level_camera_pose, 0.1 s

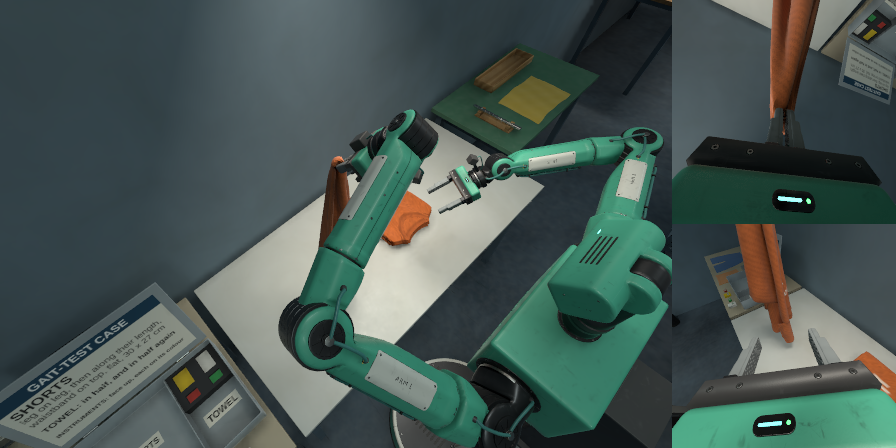R 284 916 712, -86 45 -24, -30 -6 95, 70. L -6 595 566, -59 72 37, -53 -1 -85, 5. Base. Camera 2240, -3 82 56, 100 4 0
R571729428414545476470494595070 L498649391441572537447499415005 B500500500

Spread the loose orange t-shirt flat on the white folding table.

R571733427412541474471497596070 L499648392440571538447500415000
